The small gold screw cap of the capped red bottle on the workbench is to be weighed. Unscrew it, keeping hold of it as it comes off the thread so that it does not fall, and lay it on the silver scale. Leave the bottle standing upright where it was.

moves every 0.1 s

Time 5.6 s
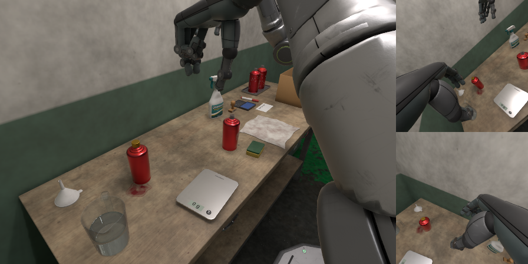C532 R506530477481591464419506558090t518507651i525612651m505616649r485620645l467619624e588546483 L499536363488599508562514423064t518486648i528404649m507404649r488452579l475453571e531530266

R491534512484496508500t500478497 L469529532502508505500t500498500i500501500m500501500e442557537
R491538513482495509500i500503499 L468532535501509504500t500490499i500506499m500505499r500500498l500500499e445560543
R492542514480495511500 L468534539500510505500t500499500i500501500m500501500r500499500l500501500
R493547516479495512500 L468537541500511504500t499500500r500500501
R492552517478495512500 L467539544499511504500t500504500r500500501l500500501
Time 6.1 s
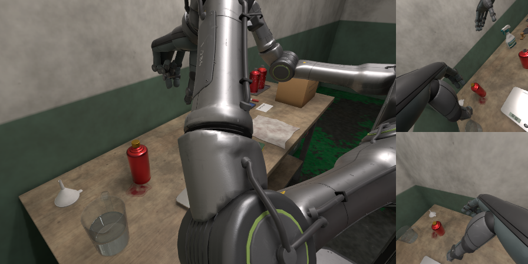C532 R500546481473576441414508550108t518493648i525618649m505619649r485620645l467619624e592567493 L485550379484598511550518415061t518483648i528405649m507405649r488452579l475454571e509553282

R490555517478495512500 L465541545499511503500
R489557517478495512500 L465542545498512503500m500499500
R489557517478495513500 L465543545498512502500
R490557517478495513500 L465542545497512502500
R491557517477496512500 L465542544497512501500
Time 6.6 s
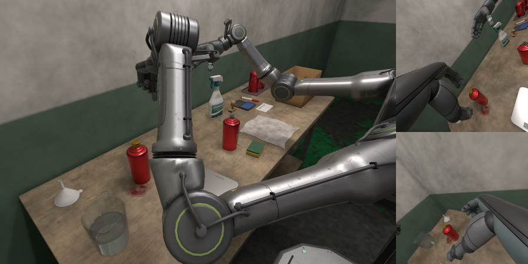C532 R495568487468549419409507540108t518493648i525618649m505619649r485620645l466619624e600592499 L470567397484598512534516408062t518484648i528405649m507404649r488452579l474453571e497577307

R490557517477496512500 L463541544496513500500
R490556516477496512500 L462542543496513499500
R489554514478495512500 L460542542495513498500
R490551513479496511500 L459542541495513498500
R491545512480496510500 L459542539495513497500
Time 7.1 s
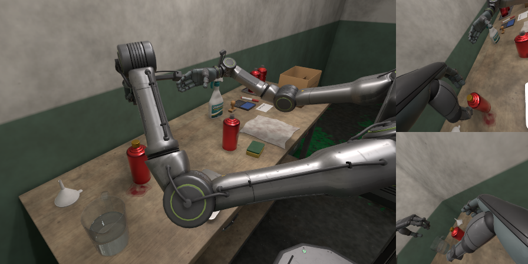C532 R490589492469517406405503532108t518493648i525618649m505619649r485620645l466619624e605606498 L453585414489599508517510402062t518484648i528405649m507404649r488452579l474453571e494592333

R493537510483497509500 L460542537495513496500
R496525507488499507500 L463541532495512496500
R499515505492500505500 L467540528495511496500
R501508502 L473538522495510496500
L480537516496509496500
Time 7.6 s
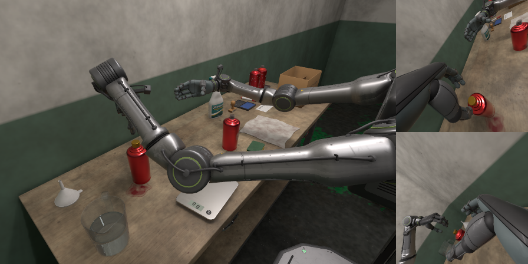C532 R488597495470500405405500530108t518493648i525618649m505619649r485620645l466619624e603605497 L440600426497600502502503400062t518484648i528405649m507404649r488452579l474453571e495591355

L488531510497507497500
L494524504
L498514500
hold
hold
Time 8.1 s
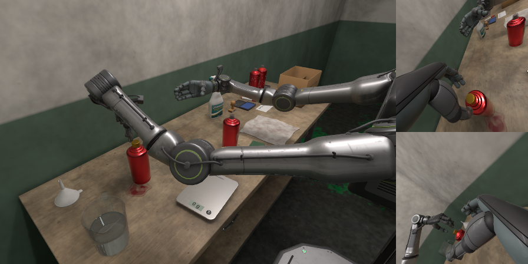C532 R487598495470500405405500530108t518493648i525618649m505619649r485620645l466619624e603605496 L437610428501600500496500400062t518484648i528405649m507404649r488452579l474453571e496590361

R504498499
hold
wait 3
R504498498 L503498499
R506497498 L504497499
R506497497
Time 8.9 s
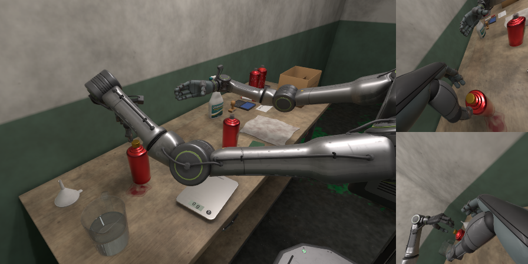C532 R488597495470500405405500530108t518493648i525618649m505619649r485620645l466619624e603606496 L437610428500600500496500400062t518484648i528405649m507404649r488452579l474453571e496590360

L504497500
hold
hold
hold
L502503500t500497500i500502500m500502500
L502508500t500495500i500505500m500505500
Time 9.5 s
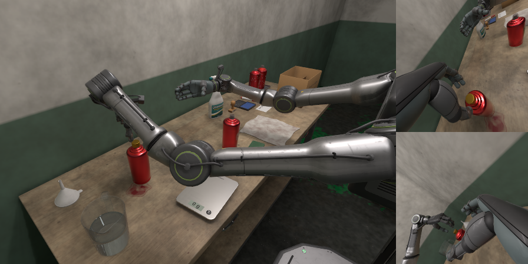C532 R488597494470500405405500530108t518493648i525618649m505619649r485620645l466619624e604607496 L437610428500600500496500400060t518483648i528406649m507405649r488452579l474453571e496590360

L502516501t500495500
L501522501t500496500i500505500m500505500
L501524501t500496500i500505500m500505500
L502522500i500505500m500505500
L502517500t499497500i500505500m500505500
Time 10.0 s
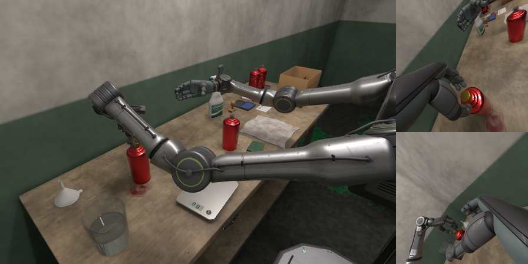C532 R488597494470500405405500530108t518493648i525618649m505619649r485620645l466619624e604607496 L437619428500600500496500400047t518477648i528413649m507413649r488452579l474453571e497595360

L503510500t499497500i500506500m500505500
L503505500t500496500i500506500m500505500
Lt500496500i500506500m500505500
Lt500496500i500506500m500505500
Lt500496500i500506500m500505500
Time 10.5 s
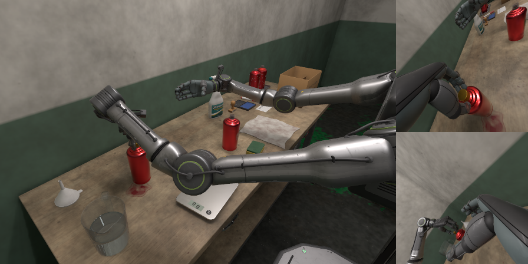C532 R488597494470500405405500530108t518493648i525618649m505619649r485620645l466619624e604607496 L437622428500600500496500400033t518472648i528422649m507420649r488452579l474453571e498597359

Lt500496500i500506500m500505500
Lt500496500i500501500m500505500
Lt500496500m500505500
Lt500499500i500502499m500501500
R503498499 Lt500494498i499507498m500503498r500500499l501500499
Lt501488497i499510498m500506497r500500496l501500497
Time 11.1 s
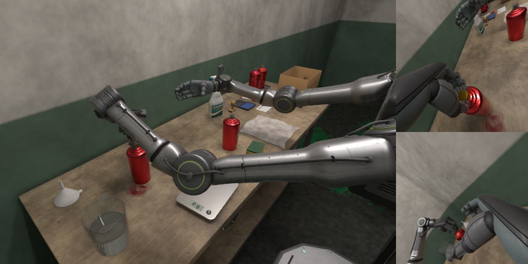C532 R488597494470500405405500530108t518493648i525618649m505619649r485620645l466619624e604607496 L437622428500600500496500400025t518468648i528426649m507425649r488452579l474453571e498597359

Lt501487497
Lr500500496l501500497
L502496500r500500497l501499497
L502491500t501487497m500506498r500500497l501499497
L503482501r500500497l500499497
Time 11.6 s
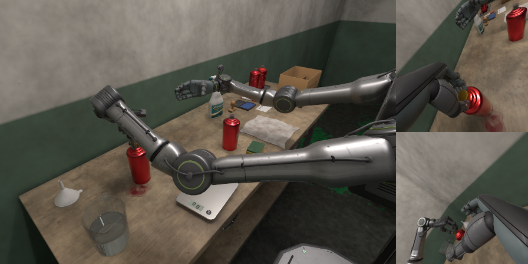C532 R488597494470500405405500530108t518493648i525618649m505619649r485620645l466619624e604607496 L437621428500600500496500400023t518468648i528427650m508426649r488452573l475453566e497597359

L506470504500502501500t501485496i498509497r500499497l500500497
L515459513500503501500t501484496m499507497r500499497l500500497
L526451524500505501500t502482495i498510496m499508496r500499497l500499497
L535450535500506500500r500499497
L541452542500506500500
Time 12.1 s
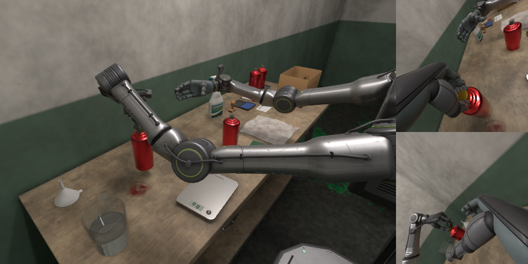C532 R488597494470500405405500530108t518493648i525618649m505619649r485620645l466619624e604607497 L444606436500600500491500400023t518467648i528427649m507427648r489451568l474451561e497591364

L544456546500506500500r499499498l500499499
L546460548500505500500
L546462548500505500500
L546464549500504499500m500507497r500498499
L547465550500504499500
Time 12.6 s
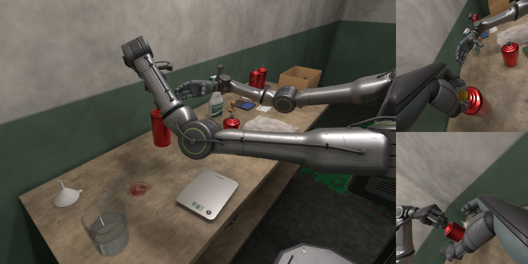C532 R488597494470500405405500530108t518493648i525618649m505619649r485620645l466619624e604607496 L460592453500600500485500401023t518467648i528427649m507427648r488450567l474450561e501585380

L547467551500503500500
L547469552501503500500
L547470553501503500500
L545472555501503500500
L543474557500503500500
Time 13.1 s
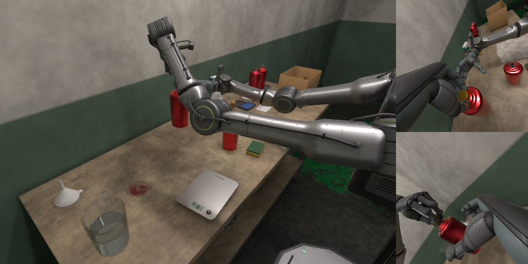C532 R488597494470500405405500530108t518493648i525618649m505619649r485620645l466619624e604607496 L479580477500600500480500402023t518467648i528427649m507427648r488449566l474450561e509578398

L538480557500505500500
L531487555500507500500
L523493548501508501500
L516496540501508501500
L511497529501507501500
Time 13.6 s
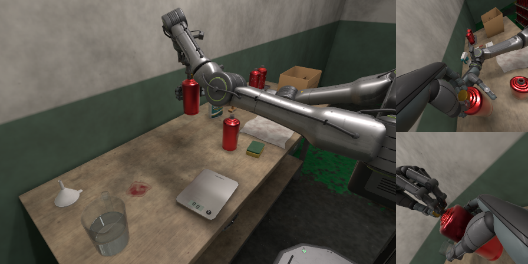C532 R488597495470500405405500530108t518493648i525618649m505619649r485620645l466619624e604607496 L490576498501600499471499404023t518467648i528427649m507427648r488449566l474450561e520563413

L508498520
L506498510501503501500
hold
hold
hold
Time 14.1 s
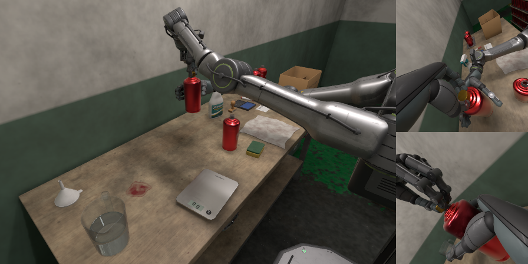C532 R488597495470500405405500530108t518493648i525618649m505619649r485620645l466619624e604607496 L491576503500600500467500406023t518467648i528427649m507427648r488449566l474450561e525554417

hold
hold
hold
hold
hold
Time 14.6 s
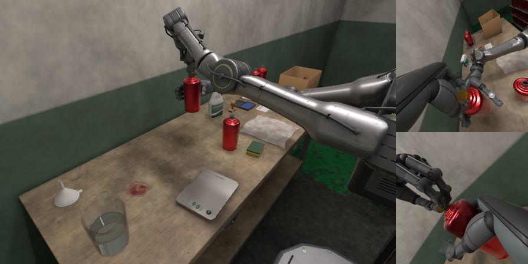C532 R488597495470500405405500530108t518493648i525619649m505619649r485620645l466619624e604607496 L491576503500600500467500406023t518467648i528427649m507427648r488449566l474450561e524554417

hold
hold
Rt500503500i500497500m500497500r500497500l501482506 Lt504472490i498514495m499512495
Rt500504500i500496500m500496500r500495500l501480506 Lt504465486i497518493m499515493
Rt500504500i500496500m500496500r500495500 Lt504465486
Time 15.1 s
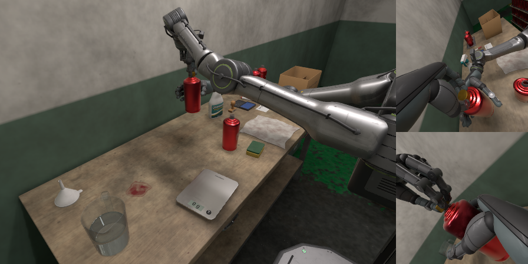C532 R488597495470500405405500530103t518495648i525616649m505616649r485617645l467605629e604607496 L490576503500600500467500406021t518466647i529427649m507427648r488449566l474450561e524554417

Rt500503500i500496500m500496500r500495500l500498501 Lt504465487i497520493m499517493
Rt500503500i500496500m500495500r500495500
Rt500503500i500496500r500495500 Li496520493
Rt500503500i500496500m500495500r500495500
Rt500503500i500496500m500495500r500495500
